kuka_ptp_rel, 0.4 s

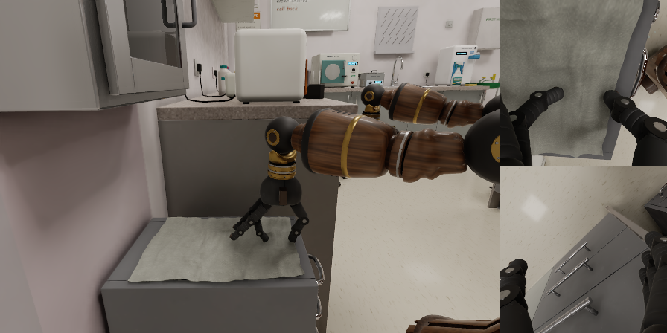R joints 3 0 99 0 -102 -90, 458 -237 698, 0 0 -100, 0 100 0, 126, tips 0 -75 145, 23 74 147, 0 74 147, -23 74 147. L joints 2 7 89 7 -90 41, 463 291 641, 2 1 -100, -76 -65 -2, 44, tips 0 32 145, 23 -98 133, 0 -30 147, -23 -101 130. Torso joints 738. Camera 140 748 977, 64 -71 -29, -75 -66 -1

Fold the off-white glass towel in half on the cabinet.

R: PTP_REL {A1 0.06, A2 -0.03, A3 -0.07, A4 -0.04, A5 -0.02, A6 -0.01}
L: PTP_REL {A1 0.24, A2 -0.08, A3 -0.91, A4 -0.07, A5 0.64, A6 -0.10}
L: GRIP(44.8)
L: SET_index({index_x 0.0, index_y 1.0, index_z 0.8})
